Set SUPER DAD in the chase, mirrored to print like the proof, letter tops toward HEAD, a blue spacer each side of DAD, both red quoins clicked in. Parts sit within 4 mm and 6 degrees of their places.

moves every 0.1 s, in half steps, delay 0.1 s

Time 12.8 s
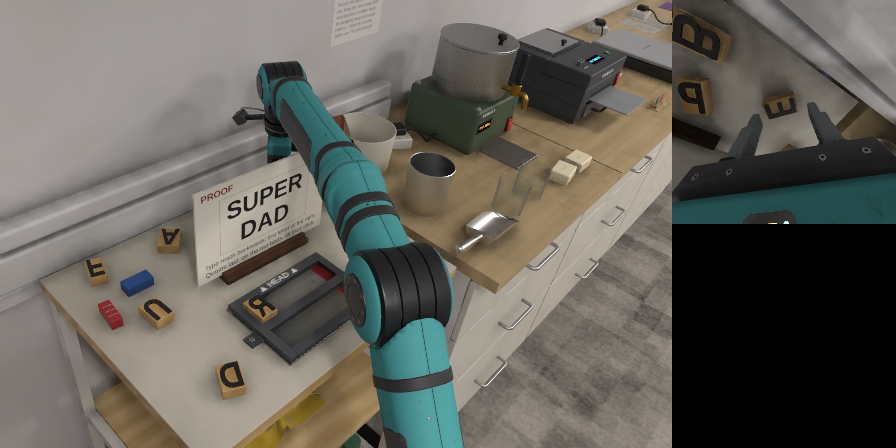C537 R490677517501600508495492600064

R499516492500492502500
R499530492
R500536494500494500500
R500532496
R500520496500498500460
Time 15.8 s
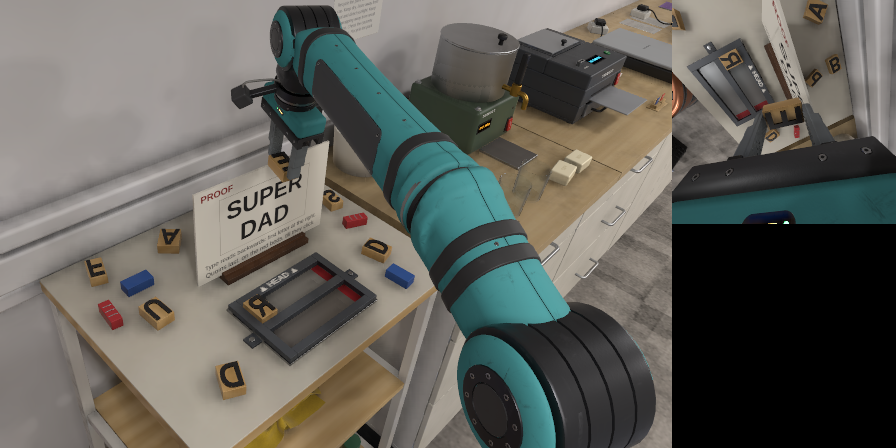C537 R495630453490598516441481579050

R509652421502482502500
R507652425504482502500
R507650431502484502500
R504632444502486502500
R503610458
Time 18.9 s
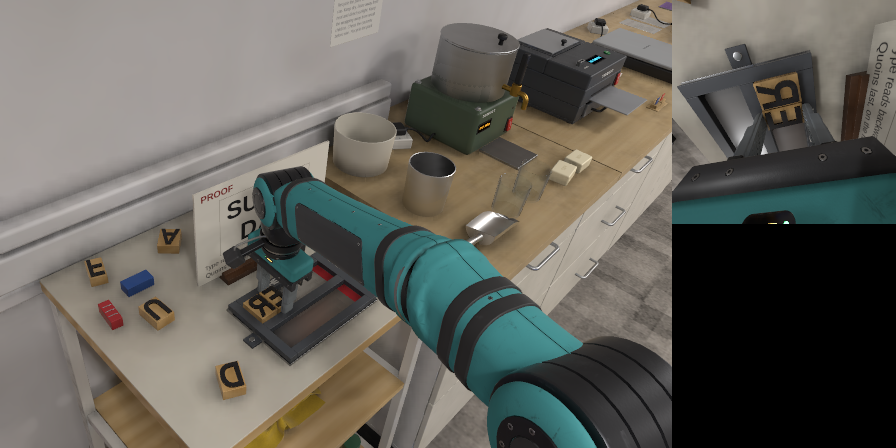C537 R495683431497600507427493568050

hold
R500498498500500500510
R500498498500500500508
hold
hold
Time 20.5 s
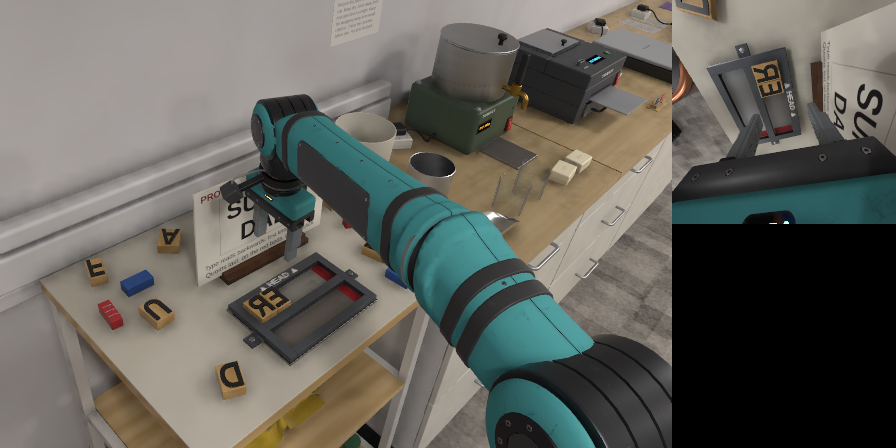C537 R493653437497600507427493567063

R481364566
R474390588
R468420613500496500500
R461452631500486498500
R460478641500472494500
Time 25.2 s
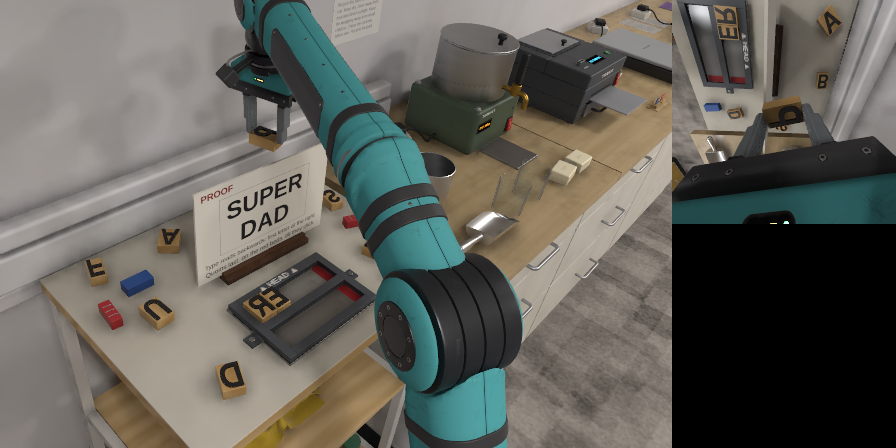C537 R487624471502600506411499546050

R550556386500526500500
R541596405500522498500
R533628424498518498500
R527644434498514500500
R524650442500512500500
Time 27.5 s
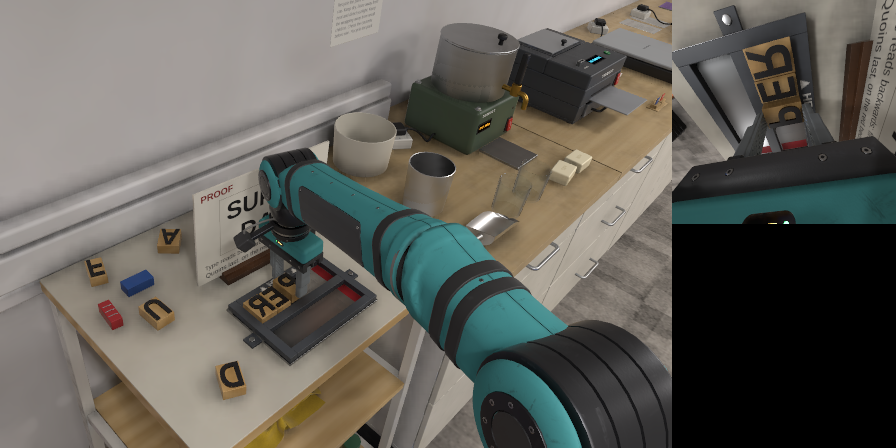C537 R501680438504600505427500568050

R498512496
R498512496
R498510494
R498508496
hold
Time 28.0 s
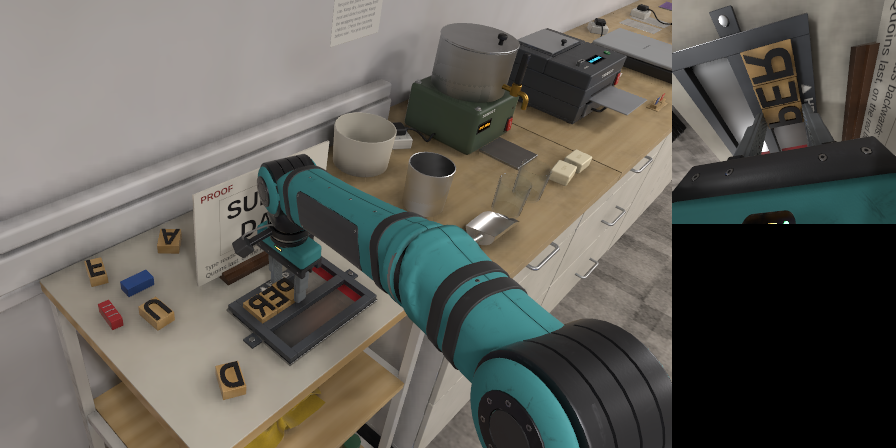C537 R501682437504600505427500568050

R500500498
hold
hold
R500500498500498500510
R500500498500498500508
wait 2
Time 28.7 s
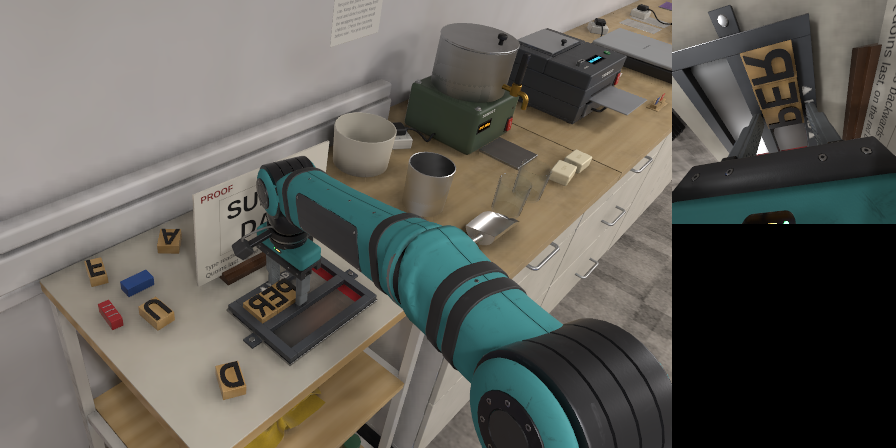C537 R500683437504600505427500568058

R500492498
R500484498
R500466496
R499442492500496500500
R495414482500486502500
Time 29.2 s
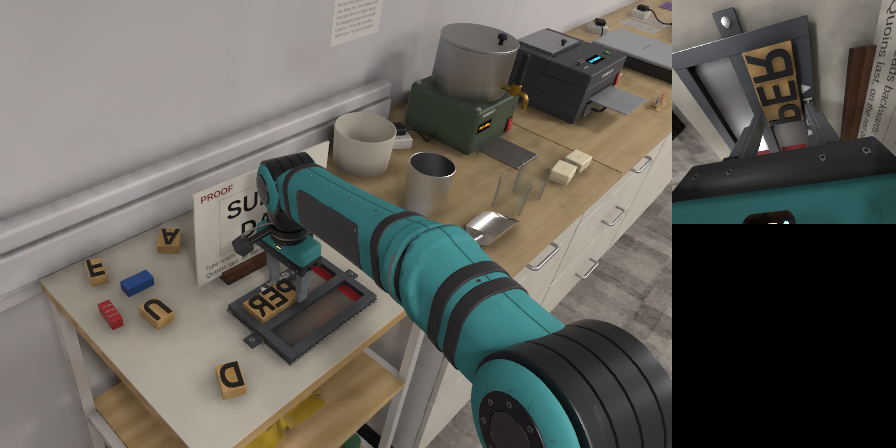C537 R500680437504600505426500568058

R490390467498468502500
R483374451498450502505
R476368438496434502500
R469374430494418502500
R463390424492404503500
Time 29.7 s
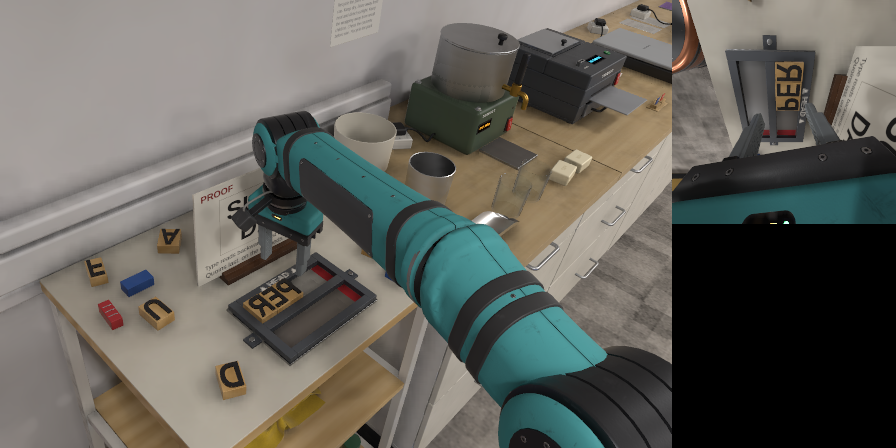C537 R497658429502600504410500544058

R454412421492392501500
R449432423492386501500
R443448432490382499500
R440460442490378497500
R437476452492378497500
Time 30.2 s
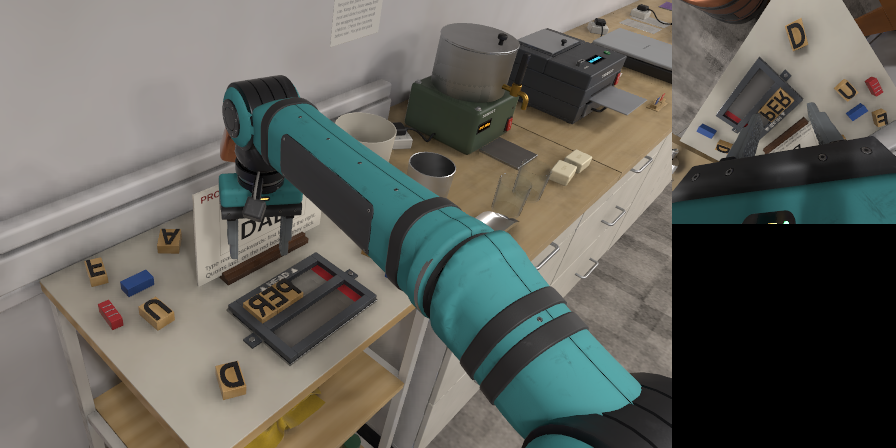C537 R487642415501600499405501469063

R433498463492378495500
R428526473494378494500
R425556485493378492500
R421574495495378492500
R418586508497378490500
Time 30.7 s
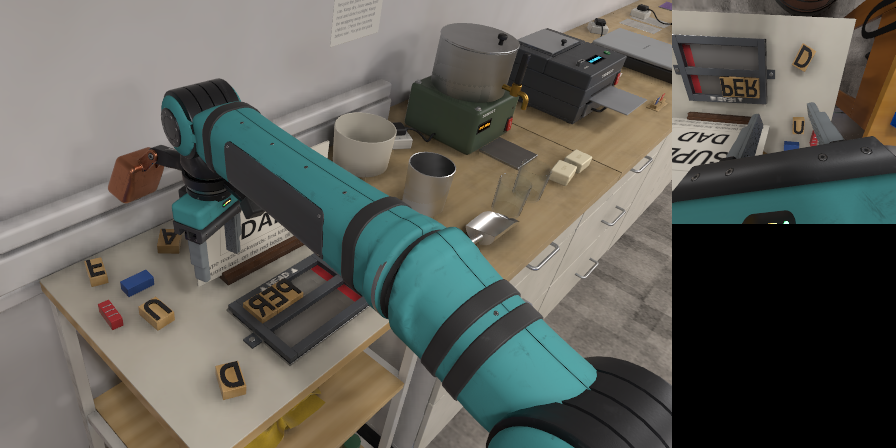C537 R473645409507600498462501408063

R415590518499378490500
R412590528499378492500
R412590538501380492500
R413590544503386492500
R425582543504402494500
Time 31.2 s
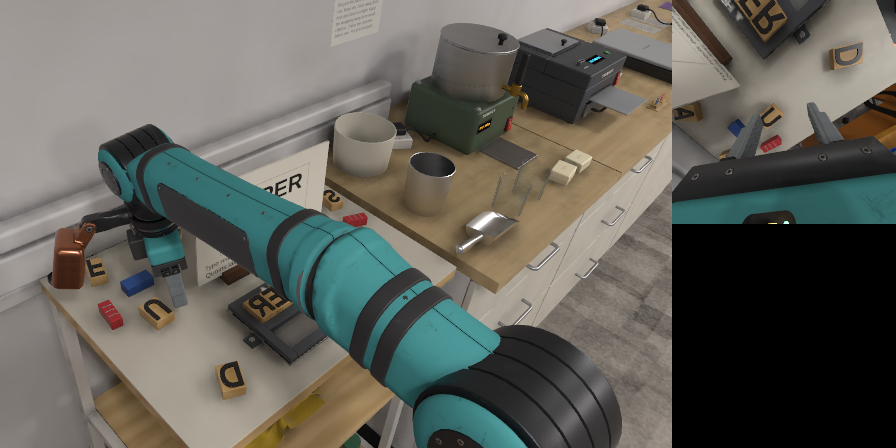C537 R456664414513599507544500410063

R442570534504428496500
R465552522502456500500
R483532511502478500500
R494516504
hold
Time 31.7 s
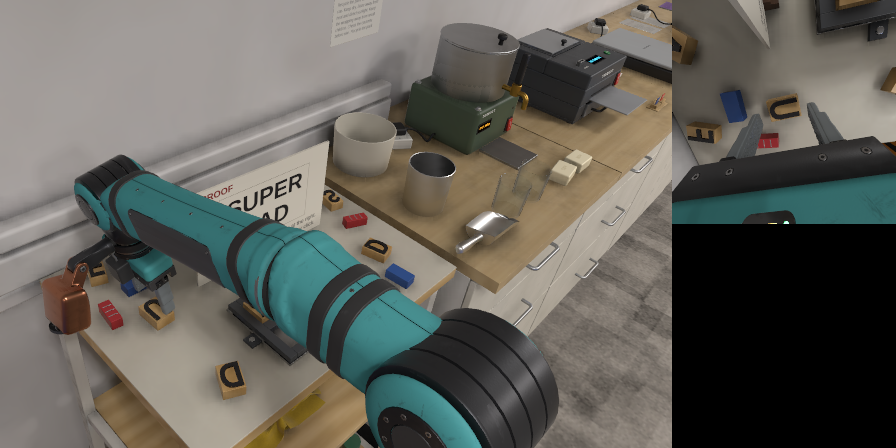C537 R446676420511598513577500436063

hold
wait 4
R504498500
hold
hold
hold
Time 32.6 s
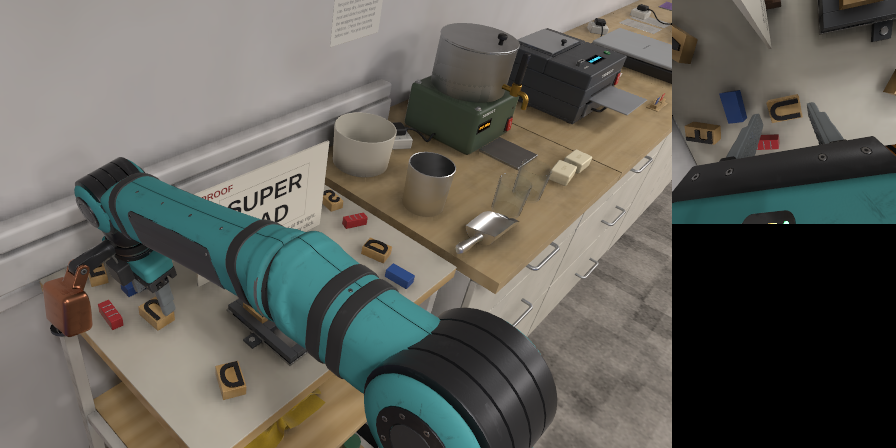C537 R447677420511598514577500436063

R502506500
R502518500
R500530500
R500538500
R500530498500502502500
R502520498500502502460
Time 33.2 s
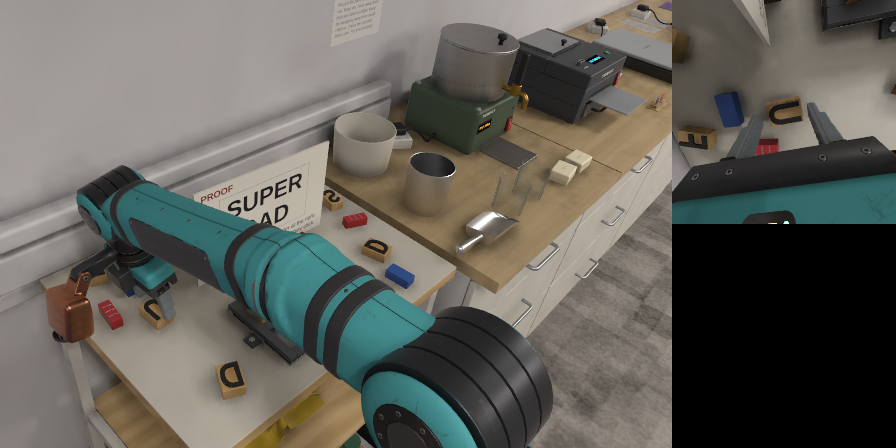C537 R446681421511598514577500436063

R502508498500500502460
R502502500500500500460
R502502500500500500490
R502500500500500500490
R502492500500500500490
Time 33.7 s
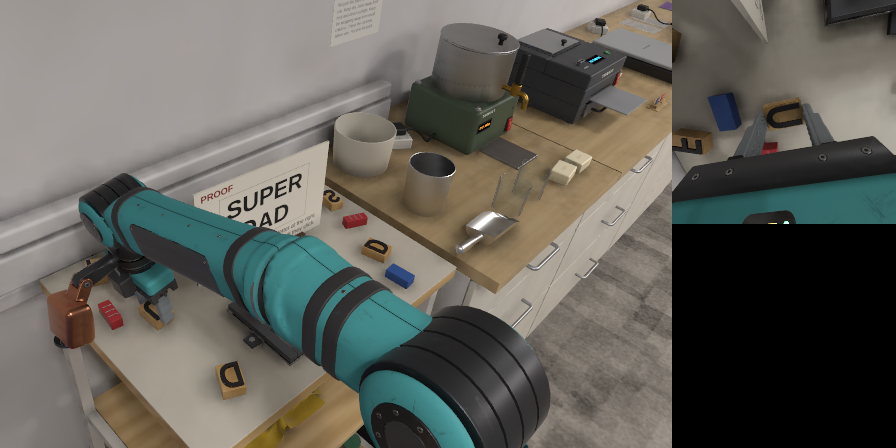C537 R446683421511598513577500436050

R502480498
R506454498500504500500
R514428493500512500500
R533408484500534500500
R556398472500558500500
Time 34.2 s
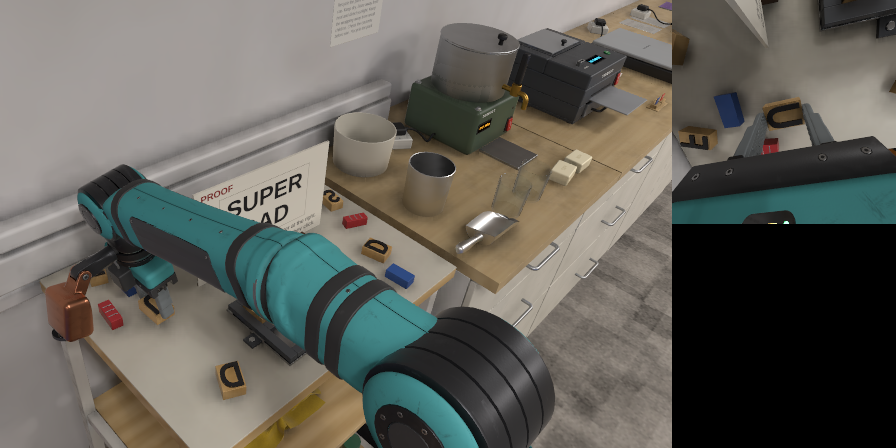C537 R447678420511598513575500434050

R580396464500586500500
R598394463500604500500
R604394467500616500500
R604394473500622500500
R601396483498624498500
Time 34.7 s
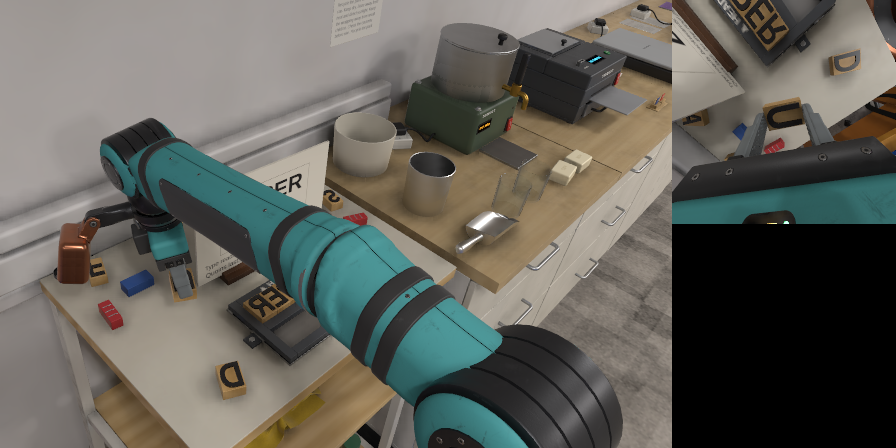C537 R462658414516599505528501404050

R596400493498624498500
R593416506498624498500
R589434516500624498500
R584458528500622498500
R579478539500622498500
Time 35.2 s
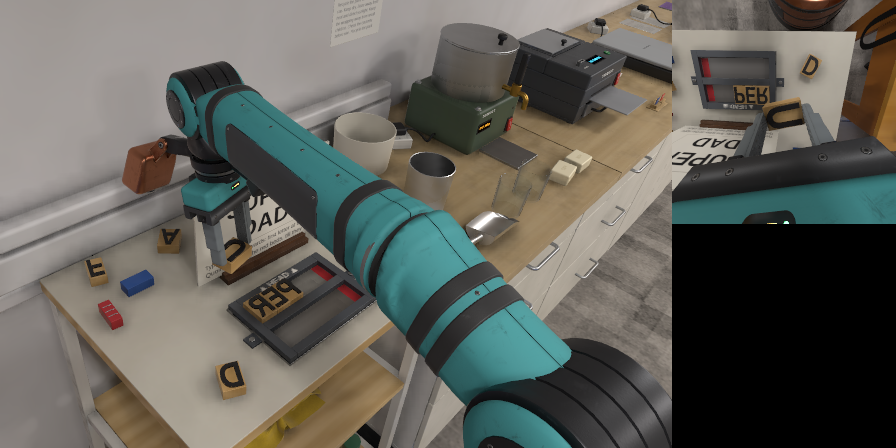C537 R481640413514599490444499417050

R574492549500622500500
R570502559500624500500
R567514570500624498500
R562528580500620498500
R552552581500612498500
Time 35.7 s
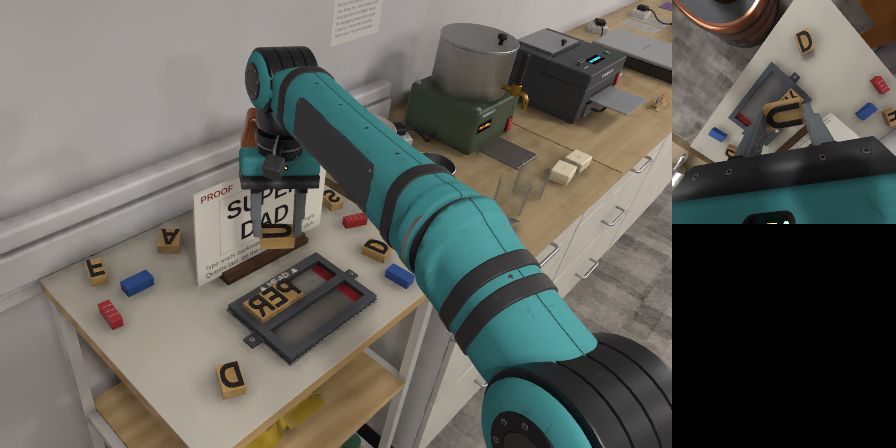C537 R496638423501598483401499489050

R543574577500600498500
R535604568502582498500
R526628556502564500500
R519638543502548500500
R514634533502536500500
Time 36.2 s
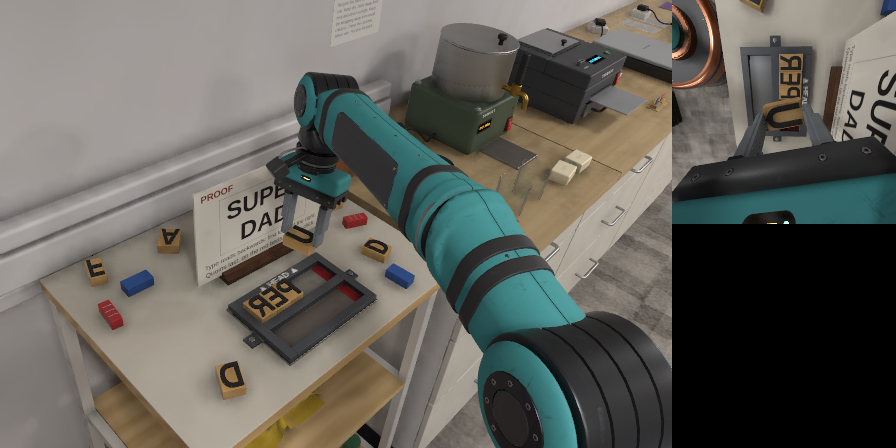C537 R505655439491598485416500554050

R510614521502524500500
R505588512502514500500
R502556504
R500530500500504500500
hold
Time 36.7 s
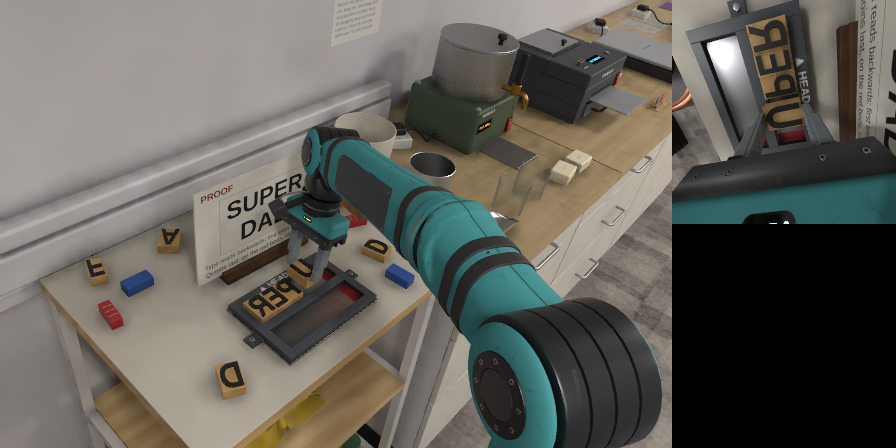C537 R507677444488598487426500568050

R500504498
hold
hold
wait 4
R498496496
hold
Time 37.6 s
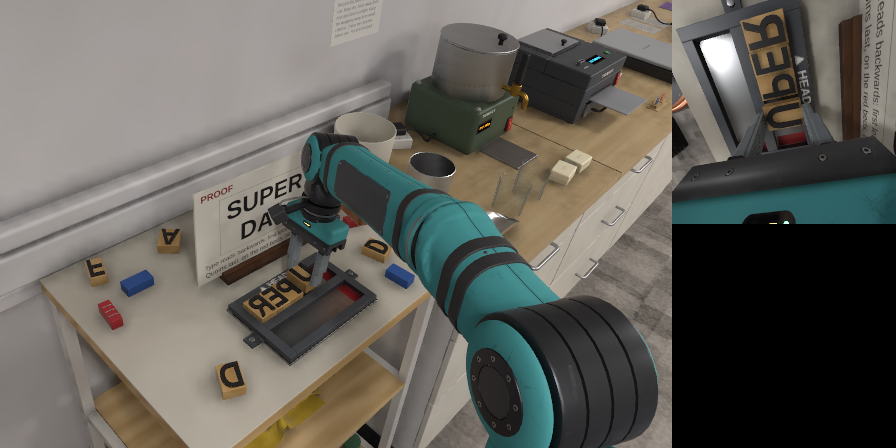C537 R507679444488598487427500568050

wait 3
R500498496
R500498494
R498502494
R498506494
R498510496
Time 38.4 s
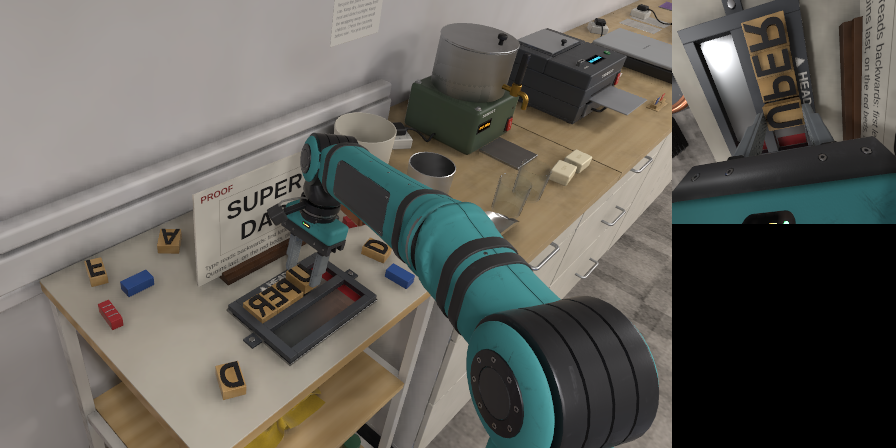C537 R506679443488598487427500568050

R498512496
R498512494
R498508494
R498504496502500500500
R500502496
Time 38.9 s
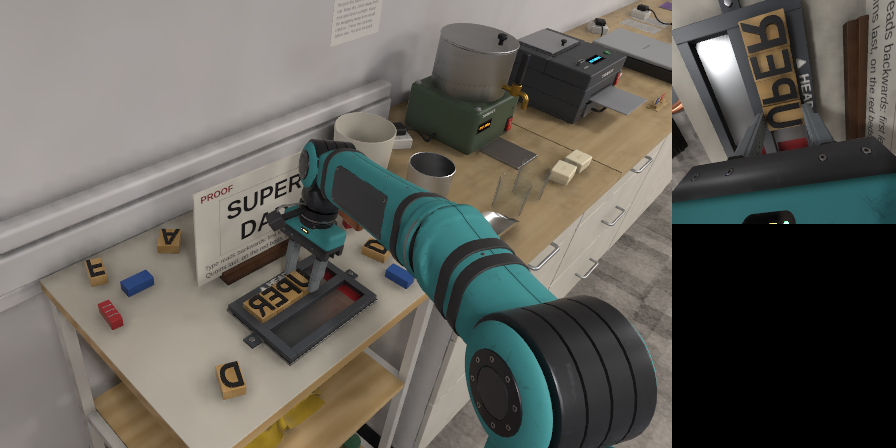C537 R506682443488598487427500568050

hold
hold
hold
R500498498500500500510
R500498498500500500508
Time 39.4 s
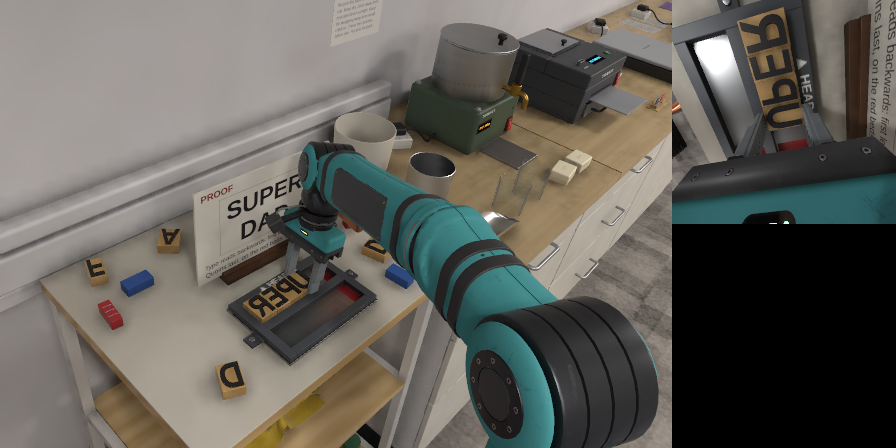C537 R506682443488599488427500568050

hold
hold
R500494498
R500486498
R500470498
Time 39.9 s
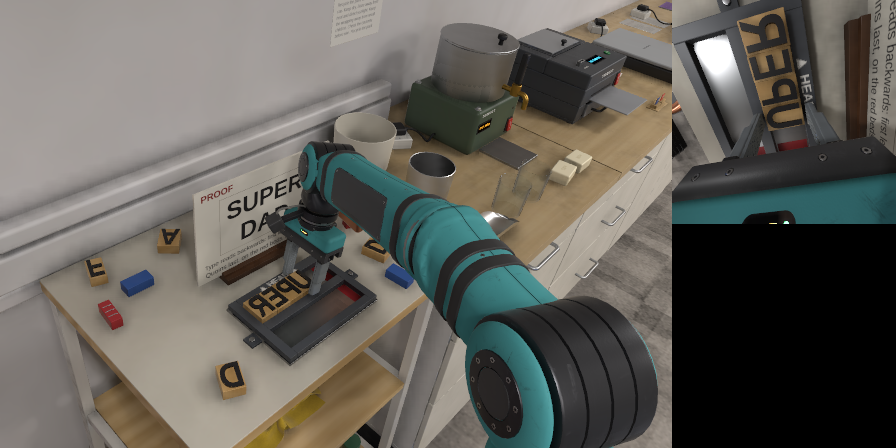C537 R506682443488598488427500568058

R502444500500496500500
R504416502500492500500
R509384509502484500500
R515362517502474498506
R522346527502464498500
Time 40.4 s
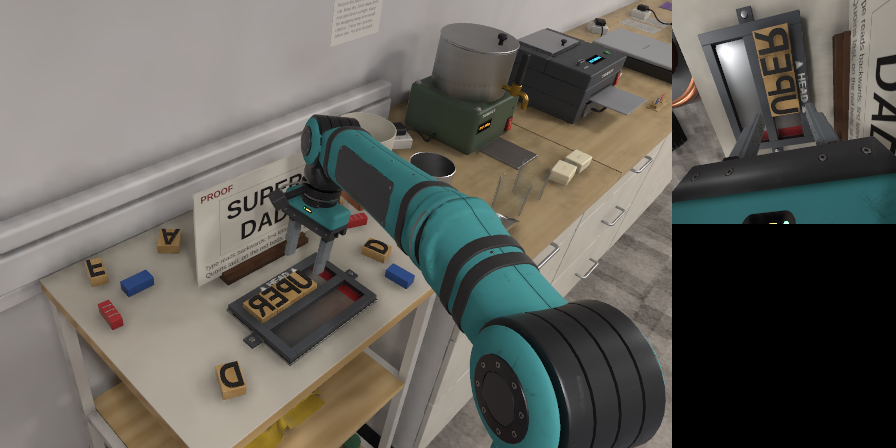C537 R507668444489599487423499564058

R528346534502452498500
R536362552504432498500
R545386567506412498500
R548420583508394497500
R548448591510382499500
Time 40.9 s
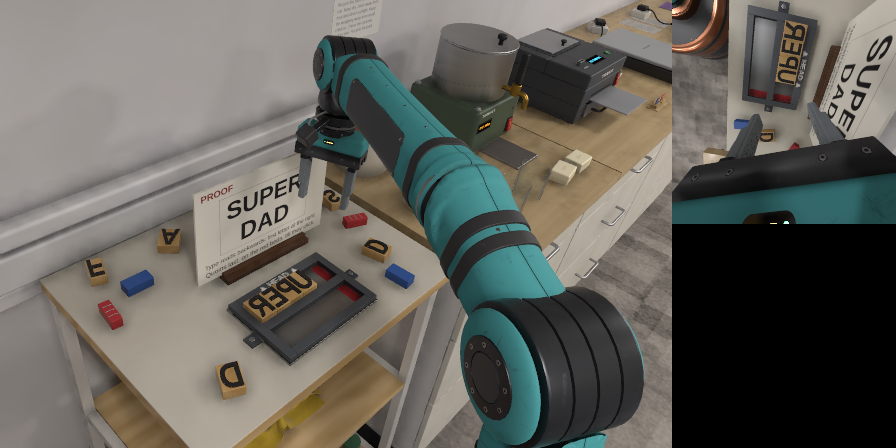C537 R513641454496599487403499526064

R545468597510376499500
R541480601510372501500
R533484604508372503500
R525486604508372503500
R517486605506374506500
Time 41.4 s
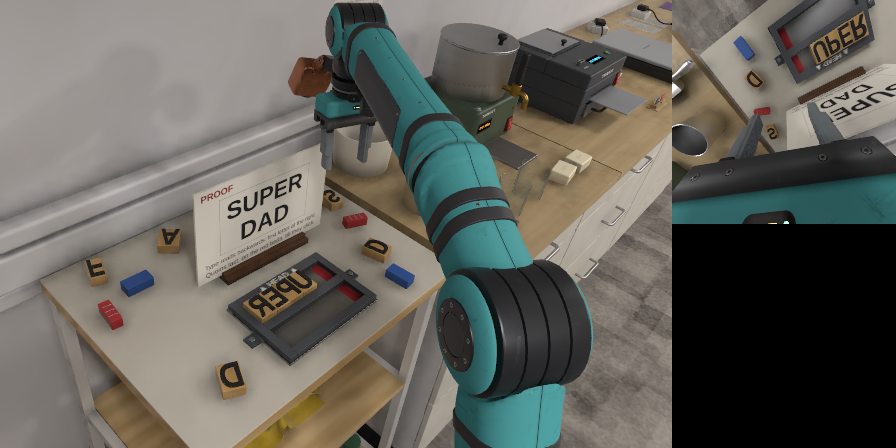C537 R522635474504600494418499443064

R510488608507374508500
R502500608505374508500
R495518607503376508500
R489554603503382508500
R487588597501390508500
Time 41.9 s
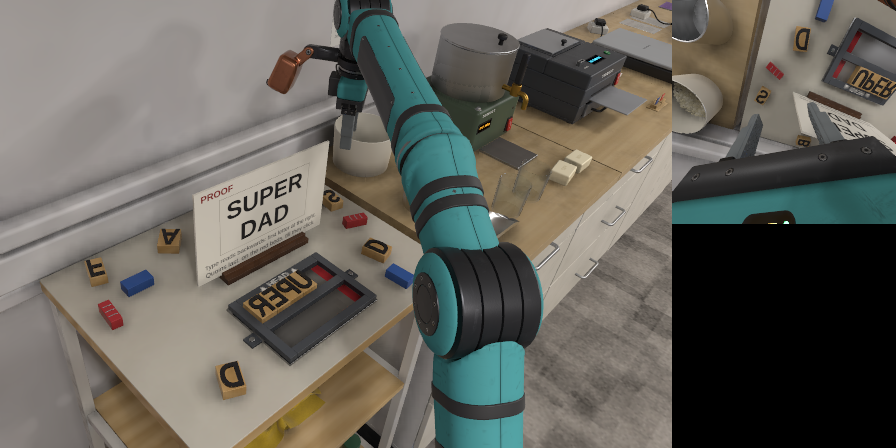C537 R523635496501600500492500400064

R484618583498404506500
R483636569498422506500
R485646549500444504500
R490644533500462502500
R493624517500476502500
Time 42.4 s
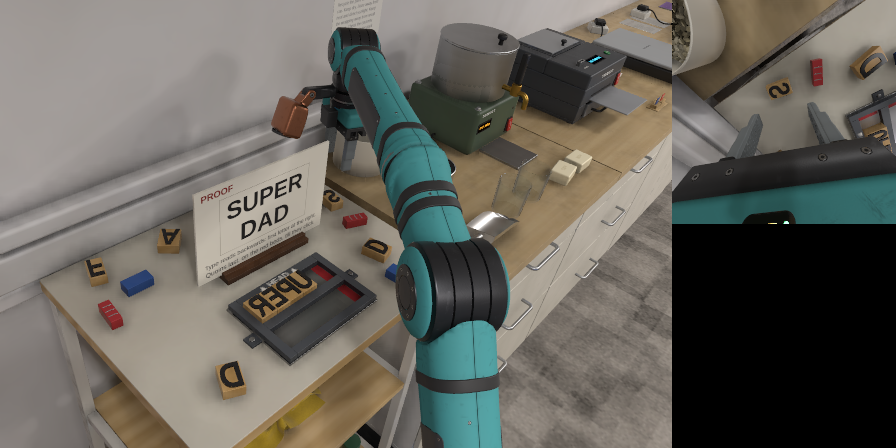C537 R520660511497600499549500413064

R497596508
R498558502500494500500
R500528500
hold
hold
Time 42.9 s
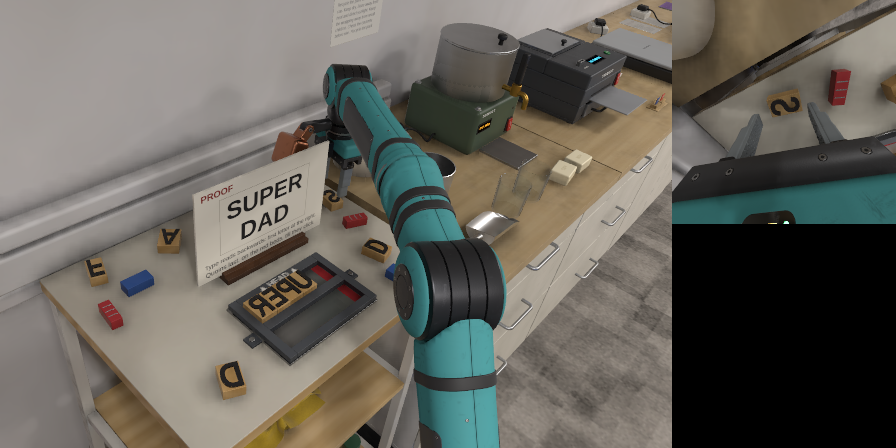C537 R520676513497600498556500417064

hold
hold
R500506496
R500518496
R500532496500502502500
R500538496
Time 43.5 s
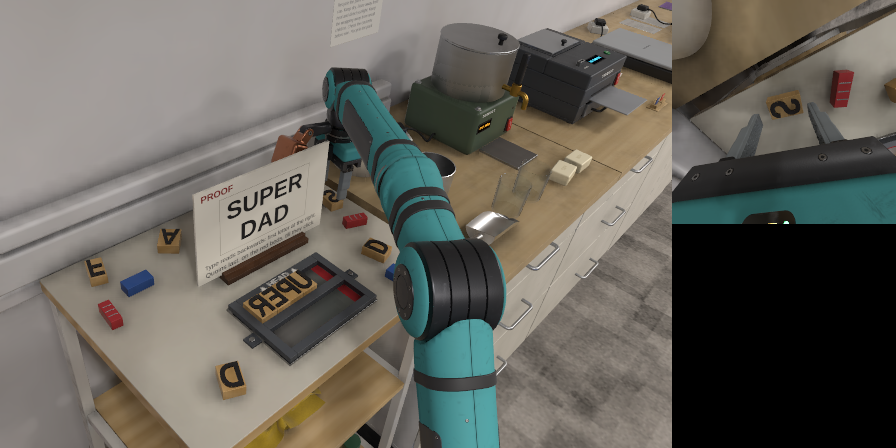C537 R519679513497600498556500417064

R500532496
R500520496500500500460
R500508498500500500460
R500500498500500500460
R500500498500500500490
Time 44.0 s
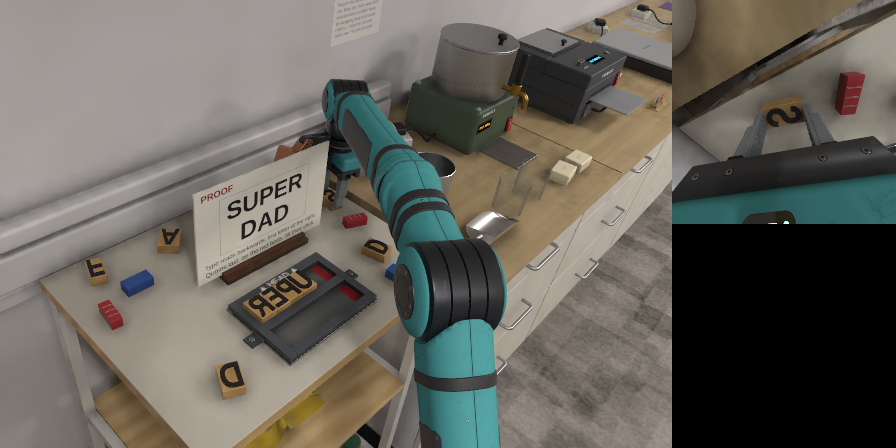C537 R519684513497600498555500416050

R500498498502500500490
R500490498502500500490
R500476498
R502448496500502500500
R504420494500504500500
R507388485500514500500
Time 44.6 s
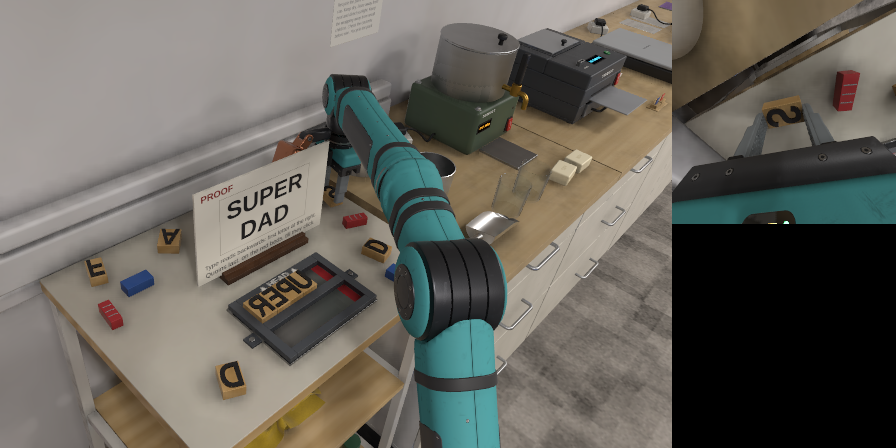C537 R520680513497600498554500416050

R510366477500526500500
R514350465500540500500
R517342455500552500500
R520340444500564500500
R523344434500576500500
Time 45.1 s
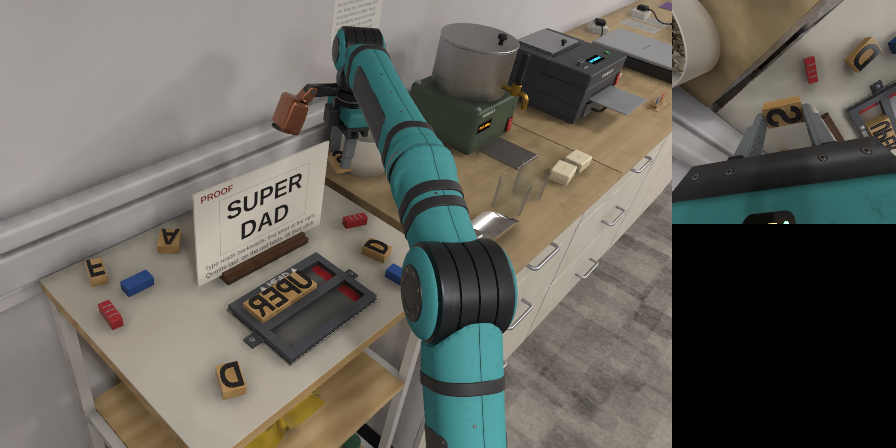C537 R522653508496600499533500406050

R523362426500588500500
R520388418500598500500
R516432411500608500500
R511474405500616500500
R505510403500620500500
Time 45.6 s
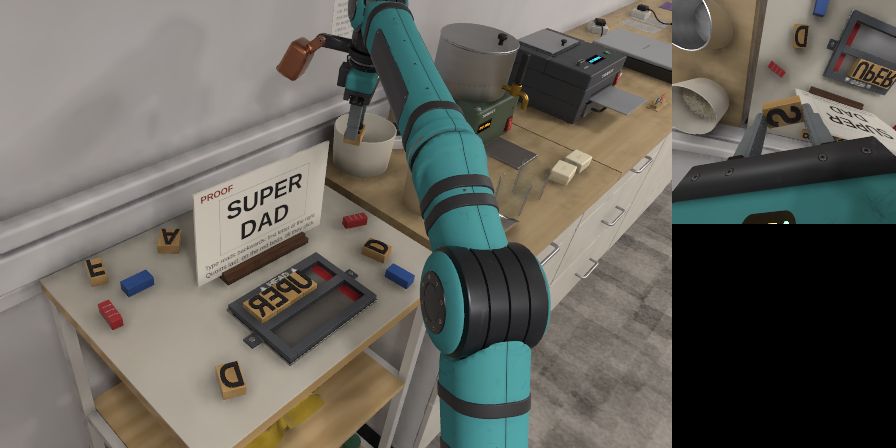C537 R526630493496600501469500405050

R499530402500622500500
R491538400500624500500
R485542401500626500500
R477542401500626500500
R471546404500626500500
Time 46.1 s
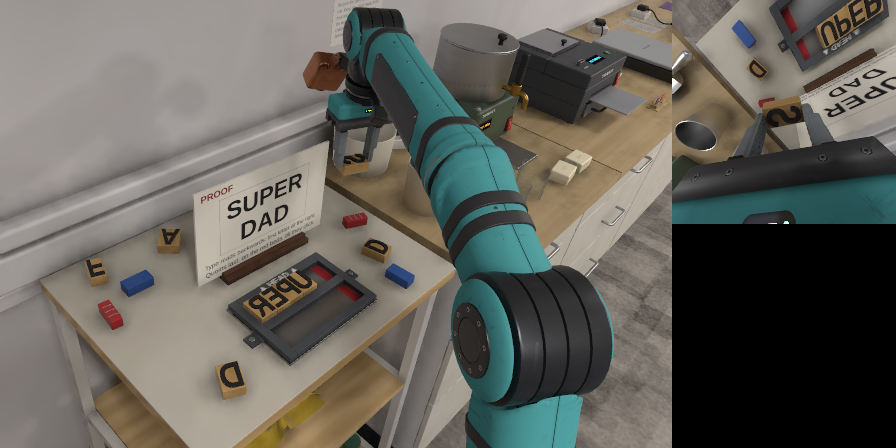C537 R524637474498600503407500463050

R463556404500624500500
R460570409500618500500
R460596421500604500500
R463618434500588500500
R468634448500568500500
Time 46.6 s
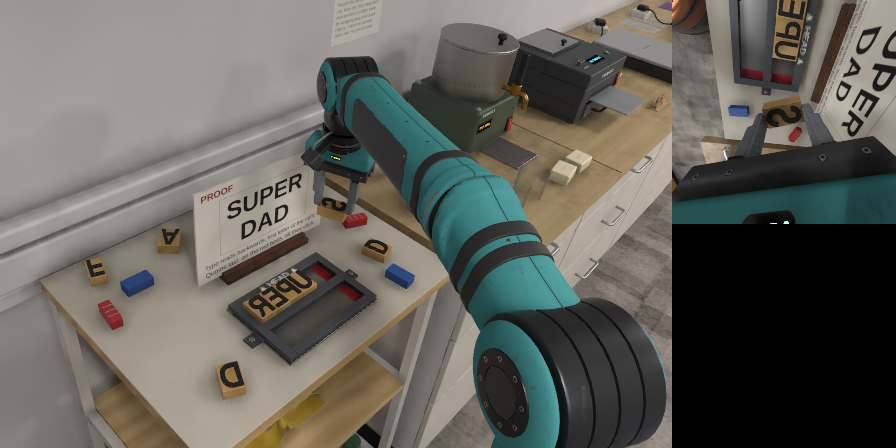C537 R517651456501600504409499542050

R475634460500552500500
R484616471500534500500
R489592483500520500500
R495560490
R498534496
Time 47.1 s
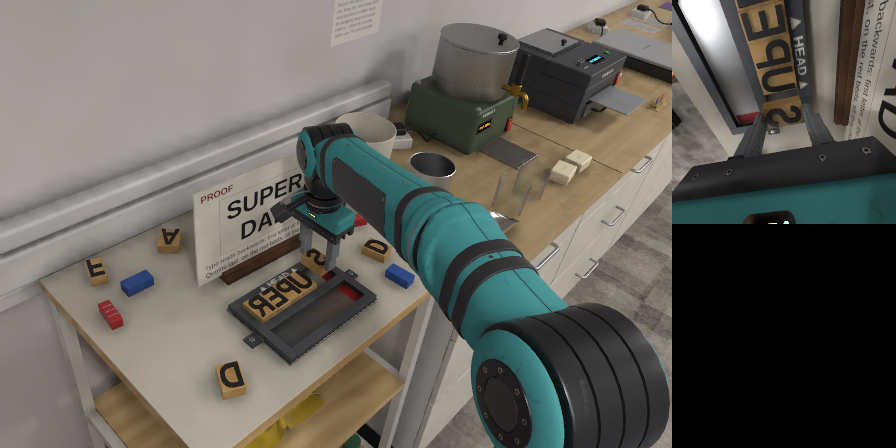C537 R513676450502600503426500567050

R500514496
R500504498
hold
hold
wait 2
R500498496500502500500
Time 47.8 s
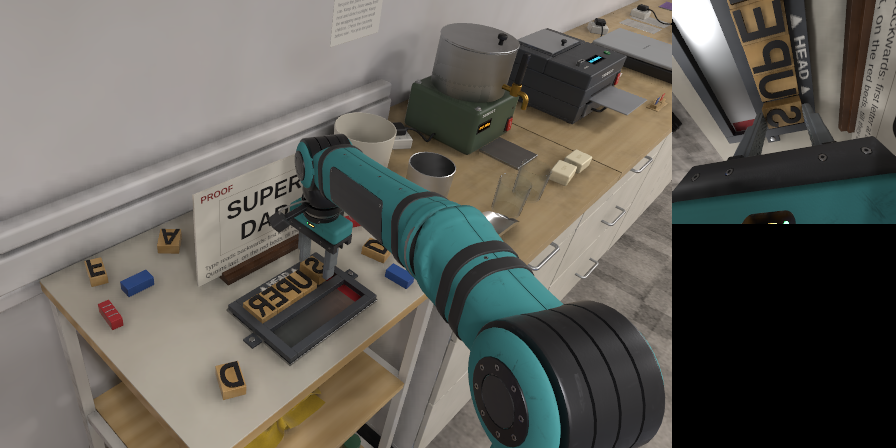C537 R513679450502600503427500568050

R498500496
R498504496
R498508496
R498510496
R498510494
R498510494
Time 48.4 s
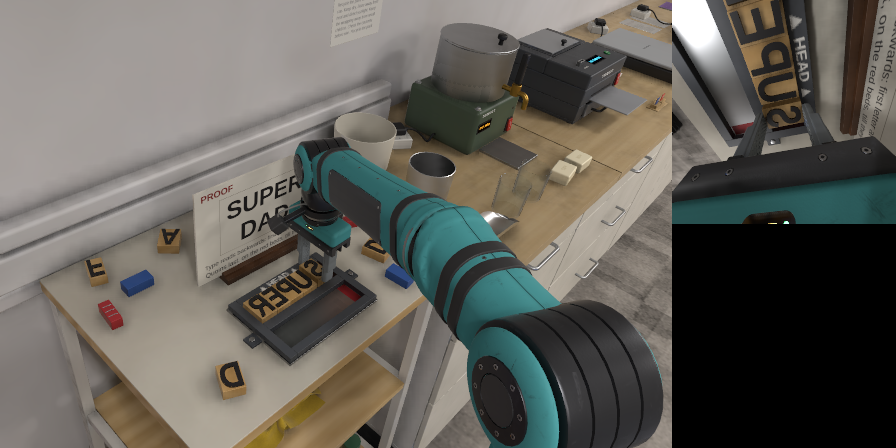C537 R512681450502600503427500568050

R498508494
hold
hold
R500498498
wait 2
R500498498500500500510
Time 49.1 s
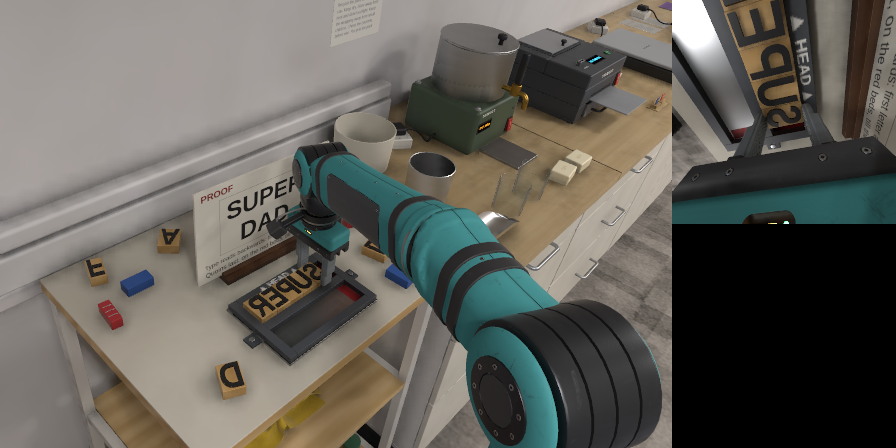C537 R512683449502600503427500568050

R500498498500500500508
hold
hold
R500490496
R500480496
R497462492500498500500
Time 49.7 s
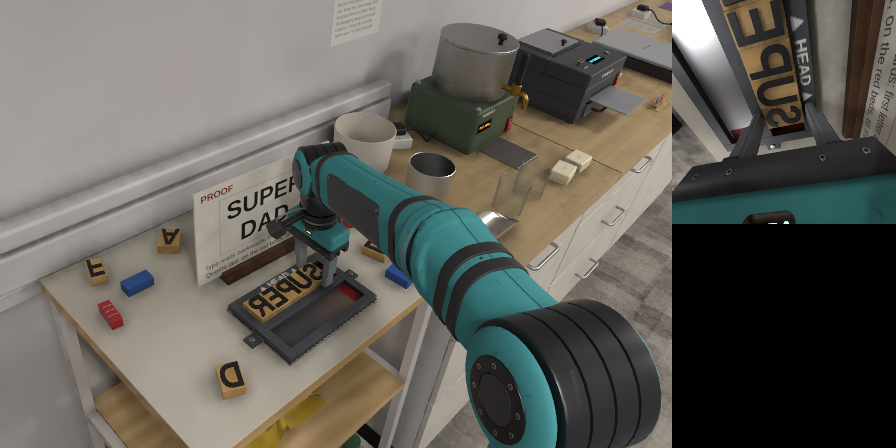C537 R512683449502600503427500568058

R495440484502496500500
R483426461502486498500
R467416428504476498500
R447418399506462496505
R431418378508454495500
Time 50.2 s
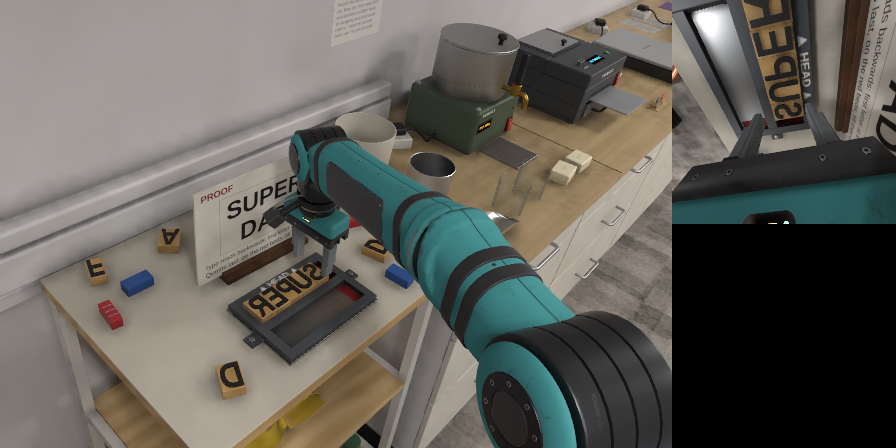C537 R510672445503600504423500564058

R419420373508444495500
R407422376508438495500
R392424389510432497500
R377428404510424497500
R363434431512420499500
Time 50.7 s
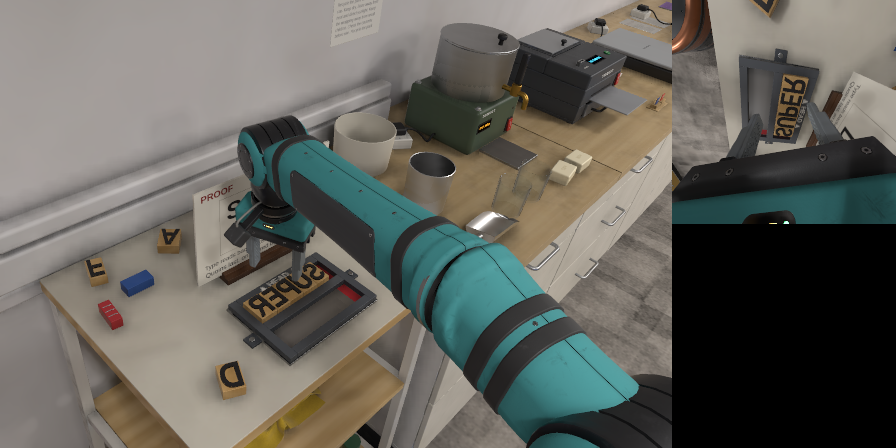C537 R493656421504599511405500530063

R351442460512414501500
R345458497512414503500
R344476529512416505500
R348498561512422505500
R353516582511428507500
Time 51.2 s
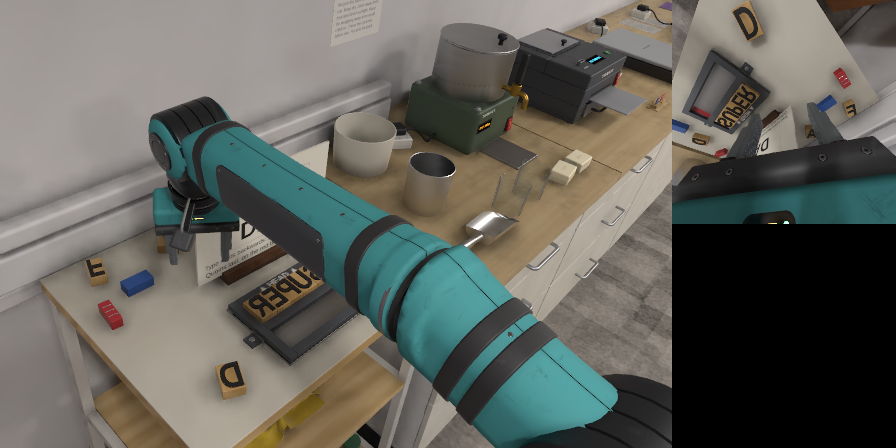C537 R464646415495598519404501473063

R370538593509438507500
R390562594507448508500
R414590582507460508500
R438618564504470506500
R459628545502480504500
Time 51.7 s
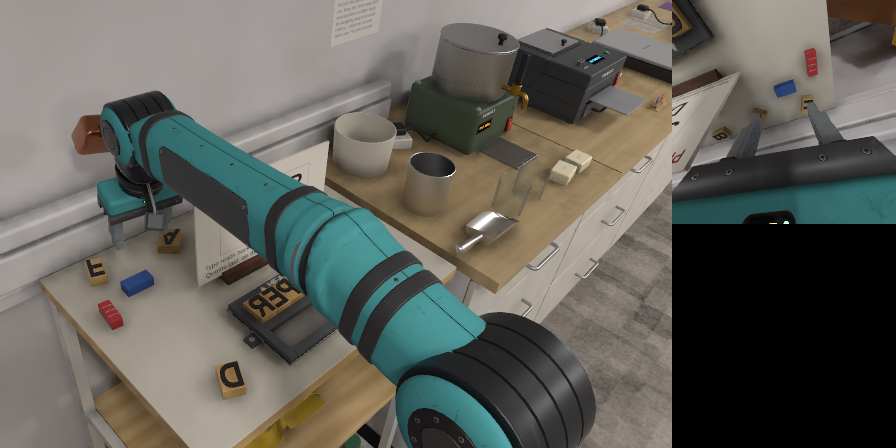C537 R439654431483597520423500436063

R476618530
R487586517502494502500
R497552508
R500524502
hold
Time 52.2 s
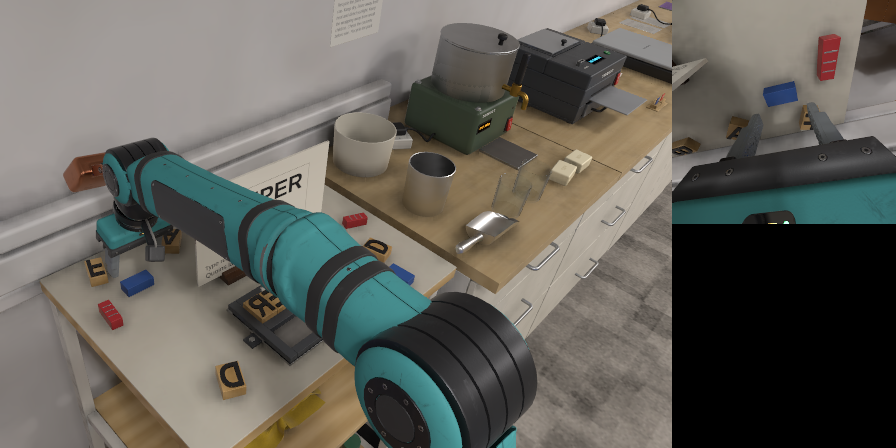C537 R433675438480596520430500429063

hold
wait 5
R502496500
hold
hold
R502508500
